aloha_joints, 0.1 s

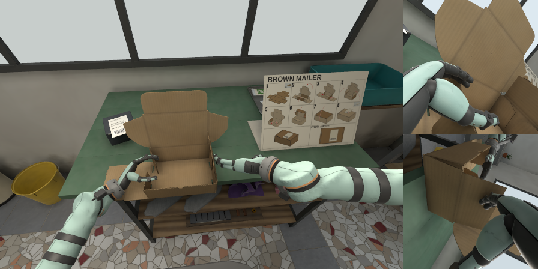R joints 42 75 -64 137 6 -40 16, 433 -163 971, 87 -4 -49, 4 100 0, 81, tips 13 -31 89, 18 110 90, 4 111 91. L joints 6 24 -13 97 124 -42 5, 445 107 921, 1 -100 -4, -99 -1 -11, 63, tips 20 -3 105, 18 -79 106, 8 -78 106. Torso joints 283. Base. Head -6 41. Camera 116 -11 1412, 69 -8 -72, -11 -99 1
[0.097, 0.411, -0.224, 1.700, 2.166, -0.735, 0.094, 0.78, 0.020, -0.003, 0.105, 0.018, -0.079, 0.106, 0.008, -0.078, 0.106, 0.728, 1.313, -1.119, 2.389, 0.105, -0.690, 0.279, 1.00, 0.013, -0.031, 0.089, 0.018, 0.110, 0.090, 0.004, 0.111, 0.091, 0.283, 0.000, 0.000, 0.000, -0.108, 0.722]

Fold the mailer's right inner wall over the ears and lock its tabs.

[0.094, 0.397, -0.217, 1.679, 2.184, -0.750, 0.079, 0.83, 0.013, -0.001, 0.105, 0.018, -0.079, 0.105, 0.004, -0.080, 0.106, 0.865, 1.281, -1.191, 2.374, 0.329, -0.733, 0.250, 1.00, 0.013, -0.031, 0.089, 0.018, 0.110, 0.090, 0.004, 0.111, 0.091, 0.282, 0.000, 0.000, 0.000, -0.108, 0.722]
